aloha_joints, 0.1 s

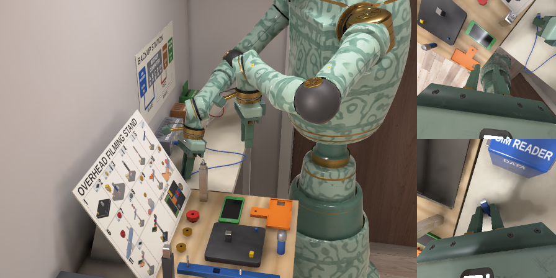R joints 47 7 -70 69 58 -79 68, 487 7 16, 23 18 -96, 21 -97 -13, 18. L joints 78 49 -90 130 106 -105 115, 338 177 207, 0 0 -100, 0 -100 0, 28. Torso joints 383. Base. Camera 656 1329 846, -16 -87 -47, -98 19 -1
[1.361, 0.855, -1.573, 2.274, 1.856, -1.841, 2.009, 0.26, 0.812, 0.126, -1.216, 1.204, 1.011, -1.373, 1.195, 0.16, 0.383, 0.000, 0.000, 0.000]

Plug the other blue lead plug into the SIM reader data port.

[1.361, 0.854, -1.573, 2.273, 1.856, -1.841, 2.008, 0.26, 0.818, 0.126, -1.225, 1.198, 1.018, -1.363, 1.141, 0.14, 0.383, 0.000, 0.000, 0.000]
